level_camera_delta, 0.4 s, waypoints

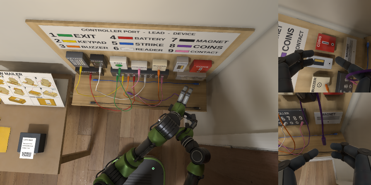R 215 1095 121, 12 50 86, 99 -9 -9, 27, tips 0 -23 129, 12 21 130, -12 22 131. L 215 940 220, 50 14 86, 8 98 -20, 48, tips 0 33 130, 12 -32 131, -12 -32 130. Base. Camera 1268, -2 98 22, 100 2 0

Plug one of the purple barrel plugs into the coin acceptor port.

R499498505500500499501t500500500i500501500m500500500 L500500500500500500499t500500500i500500500m500500501 B500500500
